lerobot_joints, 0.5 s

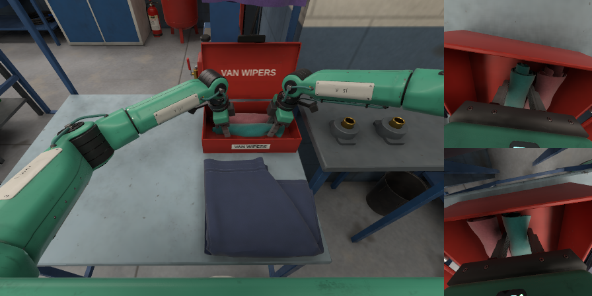R joints 93 35 -113 82 -77 58 -48, 682 -182 26, 6 21 -98, -100 -1 -7, 40. L joints 68 13 -73 73 -110 82 -34, 683 -20 24, 7 -22 -97, 100 1 7, 41. Torso joints 609. Base. Head 0 50. Camera 134 -1 575, 64 0 -77, 0 -100 0
{"right_j1.pos": 93.4, "right_j2.pos": 34.6, "right_j3.pos": -113.2, "right_j4.pos": 82.5, "right_j5.pos": -77.4, "right_j6.pos": 58.0, "right_j7.pos": -47.9, "right_grip.pos": 36, "left_j1.pos": 68.3, "left_j2.pos": 12.9, "left_j3.pos": -72.7, "left_j4.pos": 72.7, "left_j5.pos": -110.4, "left_j6.pos": 81.7, "left_j7.pos": -34.3, "left_grip.pos": 37, "t1.pos": 609.2, "forward.pos": 0.0, "left.pos": 0.0, "turn_left.pos": 0.0, "pan.pos": -0.1, "tilt.pos": 50.1}

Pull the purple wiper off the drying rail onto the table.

{"right_j1.pos": 99.9, "right_j2.pos": 38.8, "right_j3.pos": -111.1, "right_j4.pos": 89.2, "right_j5.pos": -77.4, "right_j6.pos": 62.3, "right_j7.pos": -44.6, "right_grip.pos": 36, "left_j1.pos": 72.9, "left_j2.pos": 15.7, "left_j3.pos": -70.9, "left_j4.pos": 80.9, "left_j5.pos": -108.6, "left_j6.pos": 86.8, "left_j7.pos": -29.4, "left_grip.pos": 37, "t1.pos": 609.2, "forward.pos": 0.0, "left.pos": 0.0, "turn_left.pos": 0.0, "pan.pos": -0.1, "tilt.pos": 50.0}
